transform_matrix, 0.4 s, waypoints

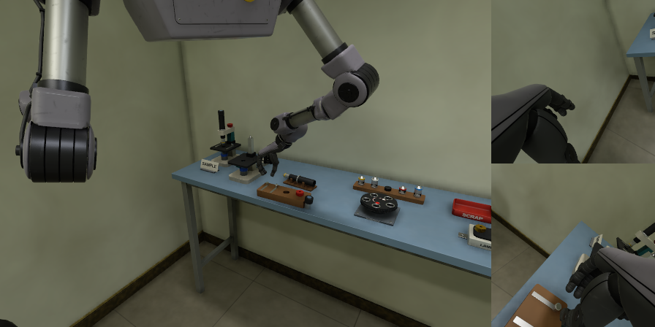R 227 -343 86, 0 0 -100, 93 36 0, 23, tips 15 28 124, 22 66 125, 5 66 125, -11 40 67, -27 37 59. L 330 300 256, 0 -1 -100, -99 14 -1, 96, tips 15 12 123, 26 -105 124, 5 -106 125, -16 -106 122, -40 -102 103. Base. Camera -614 328 561, 77 -52 -37, -57 -82 -4
right matrix: -0.363 0.932 0.004 0.227 0.932 0.363 -0.001 -0.343 -0.002 0.004 -1.000 0.086; gripper: 0.023; thumb: 0.015 0.028 0.124; index: 0.022 0.066 0.125; middle: 0.005 0.066 0.125; ring: -0.011 0.040 0.067; little: -0.027 0.037 0.059
left matrix: -0.136 -0.991 0.005 0.330 -0.991 0.136 -0.013 0.300 0.012 -0.006 -1.000 0.256; gripper: 0.096; thumb: 0.015 0.012 0.123; index: 0.026 -0.105 0.124; middle: 0.005 -0.106 0.125; ring: -0.016 -0.106 0.122; little: -0.040 -0.102 0.103
base: 0.000 0.000 0.000

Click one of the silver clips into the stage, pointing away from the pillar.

right matrix: -0.361 0.933 0.005 0.227 0.933 0.361 0.000 -0.343 -0.002 0.005 -1.000 0.052; gripper: 0.021; thumb: 0.015 0.029 0.124; index: 0.022 0.065 0.125; ring: -0.011 0.039 0.066
left matrix: -0.134 -0.991 0.007 0.330 -0.991 0.134 -0.010 0.301 0.009 -0.009 -1.000 0.255
